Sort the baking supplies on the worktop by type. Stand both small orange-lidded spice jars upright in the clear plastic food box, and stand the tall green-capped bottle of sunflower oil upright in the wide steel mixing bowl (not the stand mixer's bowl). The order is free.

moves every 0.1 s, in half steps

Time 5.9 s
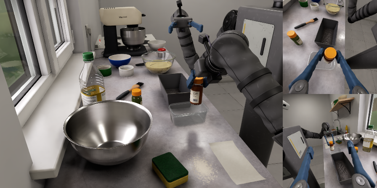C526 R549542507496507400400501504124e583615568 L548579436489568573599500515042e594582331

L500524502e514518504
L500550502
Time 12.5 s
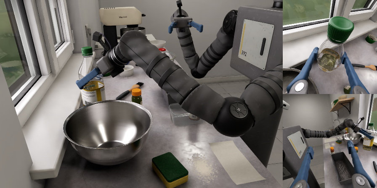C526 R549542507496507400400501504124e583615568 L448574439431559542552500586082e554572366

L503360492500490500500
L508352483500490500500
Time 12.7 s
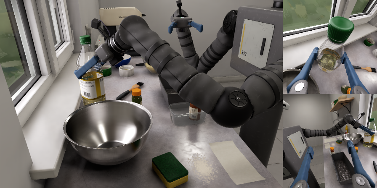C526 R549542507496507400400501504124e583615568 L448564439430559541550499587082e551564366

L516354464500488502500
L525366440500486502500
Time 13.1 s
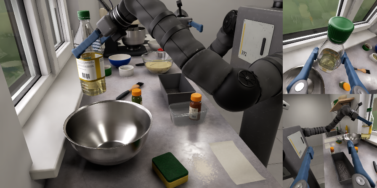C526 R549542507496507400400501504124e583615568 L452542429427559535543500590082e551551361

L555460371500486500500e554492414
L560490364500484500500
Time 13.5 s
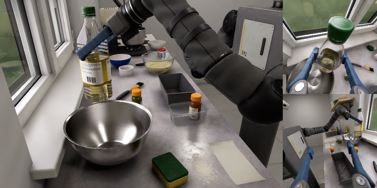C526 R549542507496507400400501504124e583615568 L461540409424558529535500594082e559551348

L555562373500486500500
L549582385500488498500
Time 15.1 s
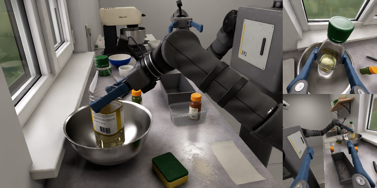C526 R549542507496507400400501504124e583615568 L470570388422559523528500596082e582569332

L502562500
L500550500500500500540
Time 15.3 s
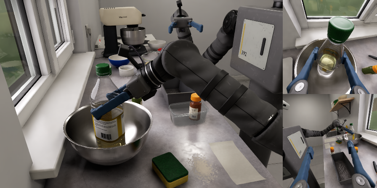C526 R549542507496507400400501504124e583615568 L470575388422559523528500596082e584571332

L500530500500500500540
L502516500500500500540
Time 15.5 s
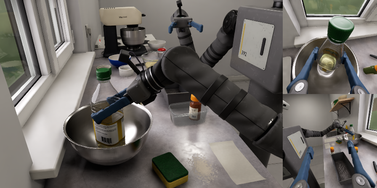C526 R549542507496507400400501504124e583615568 L469577388422558523528500596087e585573332

L502504500500500500540
L502506500500500500526
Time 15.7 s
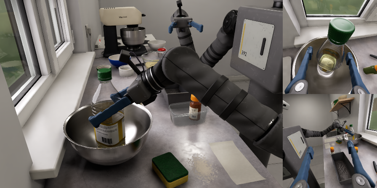C526 R549542507496507400400501504124e583615568 L470578388422558523528500596122e585573332

L500504500
hold
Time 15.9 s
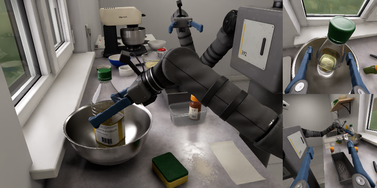C526 R549542507496507400400501504124e583615568 L470578388422558523528500596124e585574332

hold
hold
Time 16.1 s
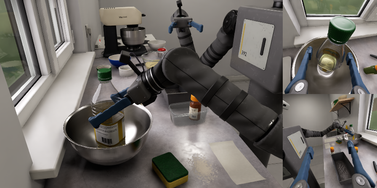C526 R549542507496507400400501504124e583615568 L470578388422558523528500596124e585574332

hold
L515492496
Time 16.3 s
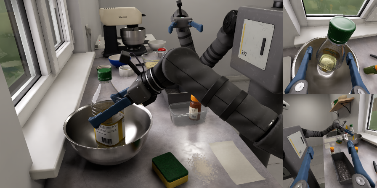C526 R549542507496507400400501504124e583615568 L470578388422558523528500596124e585574332

L531480489
L556464482
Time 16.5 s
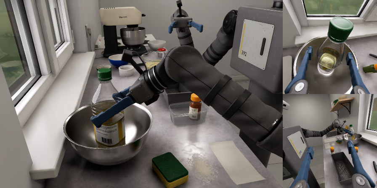C526 R549542507496507400400501504124e583615568 L472576388422558523528500596124e586573331

L577452475498500498500
L594444468498500496500
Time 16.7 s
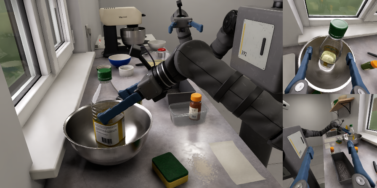C526 R549542507496507400400501504124e583615568 L478573386422558523528500596124e590571328

L607440462499500494500e570454450
L615442459497500492500
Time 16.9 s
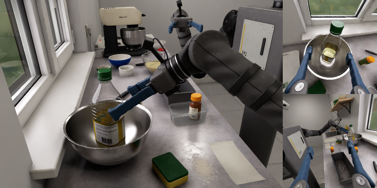C526 R549542507496507400400501504124e583615568 L484569384422559522528500596124e595568324

L618444455497500490500
L616450453497500490500
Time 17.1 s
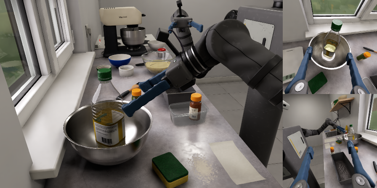C526 R549542507496507400400501504124e583615568 L495564379424561521527500596124e601564321

L608458454497502490500
L591468460
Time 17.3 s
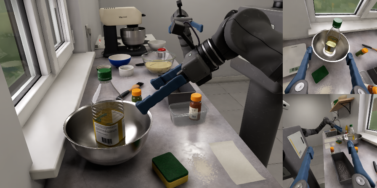C526 R549542507496507400400501504124e583615568 L503561376425563521527500596124e609559317

L568478467499502494500
L543486479
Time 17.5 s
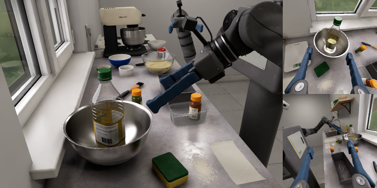C526 R549542507496507400400501504124e583615568 L508559374426564521528500596124e615555315

hold
hold
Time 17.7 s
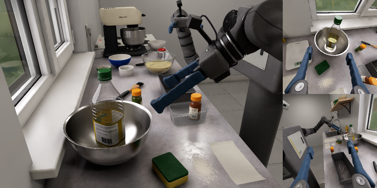C526 R549542507496507400400501504124e583615568 L510558373427565521528500596124e618554314

hold
hold
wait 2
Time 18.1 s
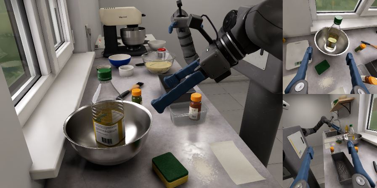C526 R549542507496507400400501504124e583615568 L510558372427565521528500596124e618553314

R496498496502500500500
R491496489504502502500e498486520
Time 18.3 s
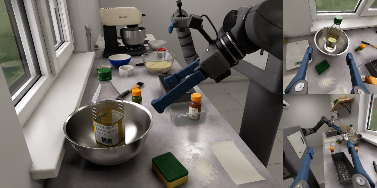C526 R549542507496507400400501504124e583615568 L510558372427565521528500596124e618553314

R482494480506502503500e498476536
R475492469509502505500e500462554
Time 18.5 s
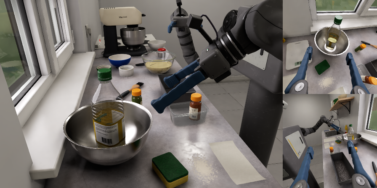C526 R547541505496509400400500504124e583613570 L510558372427565521528500596124e618553314

R468494460511504505500e498448568
R463496450513506506500e499434582
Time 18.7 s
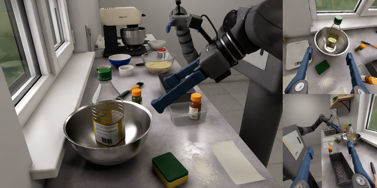C526 R545541503495511401400499505124e582610575 L510558372427565521528500596124e618553314

R460500443514506504500e502420591
R457508437514508504500e503406595
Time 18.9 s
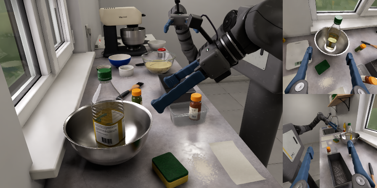C526 R542541497494516402400497506124e582604582 L510558372427565521528500596124e618553314

R455516435514508502500e507394597
R457528437514510500500e510384594
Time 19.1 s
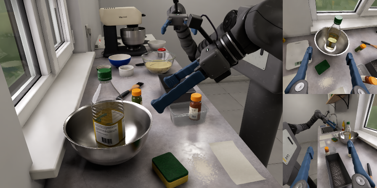C526 R538542492492520402400496508124e582596590 L510558372427565521528500596124e618553314

R458538441512512497500e514376590
R457548449513514495500e519370583
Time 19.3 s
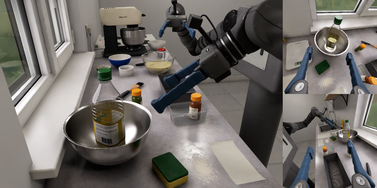C526 R535545488489524404401497510124e583587597 L510558372427565521528500596124e618553314

R458556461511516495500e522368573
R461560473511518495500e523370561
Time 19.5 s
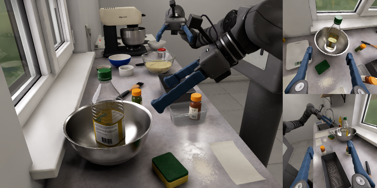C526 R532549484486527405401498514124e584577603 L510558372427565521528500596124e618553314

R464560484509518495500e524378551
R466556494507520495500e522388541
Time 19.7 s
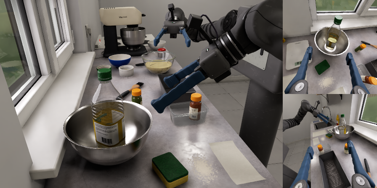C526 R529554483482530406402499518124e585567607 L510558372427565521528500596124e618553314

R470552503507518495500e521400531
R475544507505516494500e518416522
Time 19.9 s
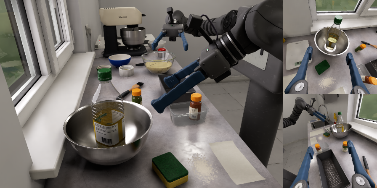C526 R527558483478532408403500523124e587559609 L510558372427565521528500596124e618553314

R481534508504512496500e512436515
R487522507
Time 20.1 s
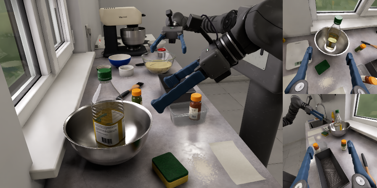C526 R526560484476533409403501526124e588554611 L510558372427565521528500596124e618553314

hold
hold
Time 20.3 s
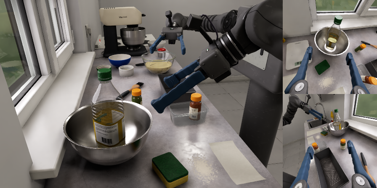C526 R525561484475533409404501527124e589552611 L510558372427565521528500596124e618553314

hold
hold
hold
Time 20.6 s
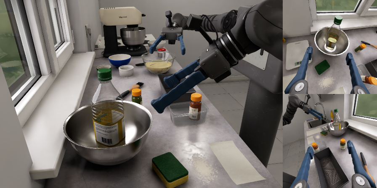C526 R525561484475533409404500527124e589551611 L510558372427565521528500596124e618553314

R500500500500502498500
R496504500
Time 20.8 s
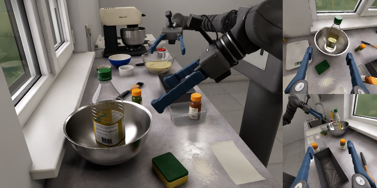C526 R525561484475533409404501527124e589551611 L510558372427565521528500596124e618553314

R492508499500502496500
R488512497501504494500
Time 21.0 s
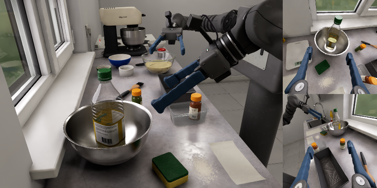C526 R524562484474534409404502528124e588552611 L510558372427565521528500596124e618553314

R485518494501504490500
R481522492501506488500e475528487
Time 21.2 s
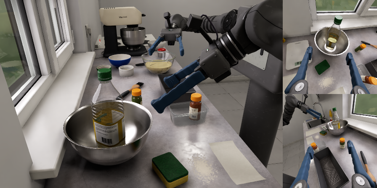C526 R523563484474535410404504529124e587554611 L510558372427565521528500596124e618553314

R475528487502506486500e468534484
R472532481504506484500e460534479
